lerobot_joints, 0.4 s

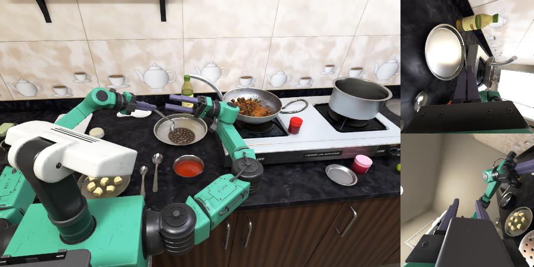R joints 90 61 -93 69 19 91 155, 481 -198 300, -12 94 31, 33 33 -88, 40. L joints 94 12 -82 45 -58 46 49, 643 -118 182, 42 -77 -47, 23 -41 88, 1. Torso joints 592. Camera -240 -209 710, 79 -10 -61, -11 -99 2
{"right_j1.pos": 89.5, "right_j2.pos": 61.4, "right_j3.pos": -92.7, "right_j4.pos": 69.1, "right_j5.pos": 18.9, "right_j6.pos": 90.8, "right_j7.pos": 155.2, "right_grip.pos": 50, "left_j1.pos": 93.9, "left_j2.pos": 12.2, "left_j3.pos": -81.7, "left_j4.pos": 44.7, "left_j5.pos": -58.0, "left_j6.pos": 46.4, "left_j7.pos": 49.4, "left_grip.pos": 1, "t1.pos": 592.0}

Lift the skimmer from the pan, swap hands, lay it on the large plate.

{"right_j1.pos": 89.5, "right_j2.pos": 61.4, "right_j3.pos": -92.7, "right_j4.pos": 69.1, "right_j5.pos": 18.9, "right_j6.pos": 90.8, "right_j7.pos": 155.2, "right_grip.pos": 50, "left_j1.pos": 94.0, "left_j2.pos": 9.6, "left_j3.pos": -90.5, "left_j4.pos": 41.0, "left_j5.pos": -65.9, "left_j6.pos": 35.7, "left_j7.pos": 68.2, "left_grip.pos": 0, "t1.pos": 592.0}
